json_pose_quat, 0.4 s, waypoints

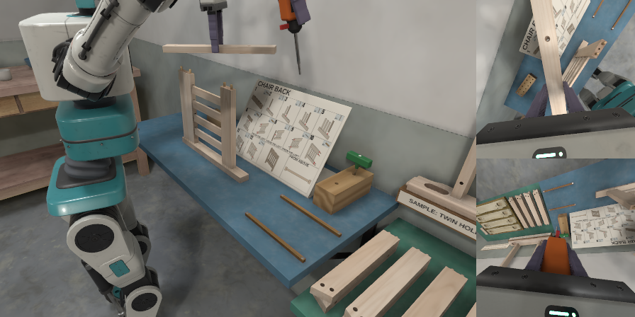R 463 -337 519, 41 -13 -90, 13 99 -8, 42. L 448 123 393, 5 0 -100, -61 -79 -3, 38. Base. Camera 101 -909 563, 33 81 -49, 93 -38 1
{"right": {"position": [0.463, -0.337, 0.519], "rotation": [0.212, 0.054, 0.974, -0.055], "gripper": 0.042}, "left": {"position": [0.448, 0.123, 0.393], "rotation": [0.009, -0.947, 0.321, -0.024], "gripper": 0.038}, "base": [0.000, 0.000, 0.000]}

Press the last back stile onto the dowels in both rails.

{"right": {"position": [0.463, -0.337, 0.520], "gripper": 0.032}, "left": {"position": [0.449, 0.120, 0.396], "rotation": [0.014, -0.886, 0.462, -0.016], "gripper": 0.001}}
